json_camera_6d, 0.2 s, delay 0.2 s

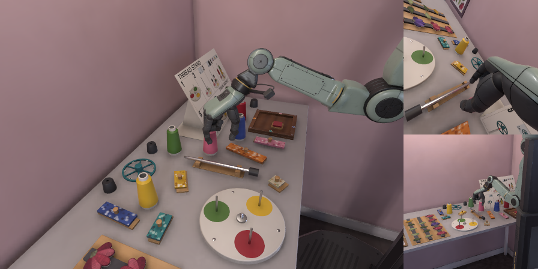R 59 11 758, 3 83 55, -97 15 -17, 37, tips 20 16 149, 20 91 150, 8 53 90, -14 48 80. Base. Camera 1363, -3 -84 -55
{"arm": {"position": [0.059, 0.011, 0.758], "rotation": [0.226, 0.533, -0.815, -0.974, 0.149, -0.172], "gripper": 0.037, "thumb": [0.020, 0.016, 0.149], "index": [0.020, 0.091, 0.150], "middle": [0.008, 0.053, 0.090], "ring": [-0.014, 0.048, 0.080]}, "base": [0.000, 0.000, 0.000]}

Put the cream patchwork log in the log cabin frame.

{"arm": {"position": [0.124, 0.050, 0.743], "rotation": [0.675, 0.386, -0.629, -0.737, 0.390, -0.552], "gripper": 0.024, "thumb": [0.020, 0.021, 0.148], "index": [0.020, 0.082, 0.150], "middle": [0.008, 0.053, 0.090], "ring": [-0.014, 0.048, 0.081]}, "base": [0.000, 0.000, 0.000]}
